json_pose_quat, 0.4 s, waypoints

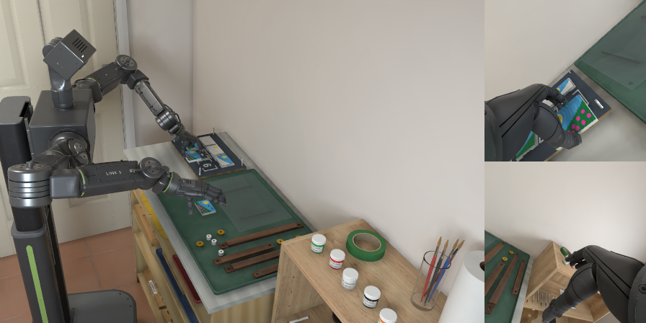R 462 -389 1157, 42 -3 -91, 90 -8 42, 81, tips 13 -10 103, 18 89 104, 3 90 105, -11 90 102, -24 88 86. L 492 279 927, 3 -3 -100, -96 -26 -2, 51, tips 12 -8 104, 20 -71 105, 5 -72 105, -8 -34 48, -18 -35 43. Base. Camera 296 -1506 2000, 19 83 -52, 98 -19 6
{"right": {"position": [0.462, -0.389, 1.157], "rotation": [0.158, 0.719, 0.661, 0.145], "gripper": 0.081, "thumb": [0.013, -0.010, 0.103], "index": [0.018, 0.089, 0.104], "middle": [0.003, 0.090, 0.105], "ring": [-0.011, 0.090, 0.102], "little": [-0.024, 0.088, 0.086]}, "left": {"position": [0.492, 0.279, 0.927], "rotation": [0.002, 0.794, -0.607, 0.021], "gripper": 0.051, "thumb": [0.012, -0.008, 0.104], "index": [0.020, -0.071, 0.105], "middle": [0.005, -0.072, 0.105], "ring": [-0.008, -0.034, 0.048], "little": [-0.018, -0.035, 0.043]}, "base": [0.000, 0.000, 0.000]}

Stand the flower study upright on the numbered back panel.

{"right": {"position": [0.462, -0.390, 1.157], "rotation": [0.155, 0.721, 0.660, 0.143]}, "left": {"position": [0.534, 0.388, 0.901], "rotation": [-0.005, 0.797, -0.604, 0.033], "gripper": 0.037, "thumb": [0.013, -0.020, 0.103], "index": [0.019, -0.065, 0.105], "middle": [0.005, -0.065, 0.104], "ring": [-0.009, -0.036, 0.047], "little": [-0.018, -0.034, 0.044]}}
